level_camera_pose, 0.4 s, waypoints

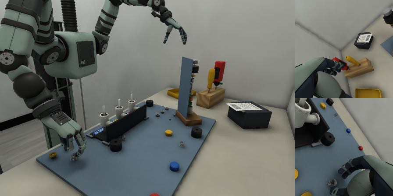R -201 307 407, 1 100 1, 93 0 -37, 29, tips 13 18 104, 20 61 105, 5 60 105, -8 34 55. L 138 33 928, 0 100 0, -96 0 27, 81, tips 13 10 103, 18 -89 104, 3 -89 105, -11 -90 102. Base. Camera 352, 1 34 94, 100 -2 0
R450577352501600501593500463029t500500500i500500500m500500500r500500500 L535508482500600500404500527081t500500500i500500500m500500500r500500500 B500500500

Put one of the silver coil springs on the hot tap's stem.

R450578352501600501593500463026t500502501i500496500m500496500r500500501
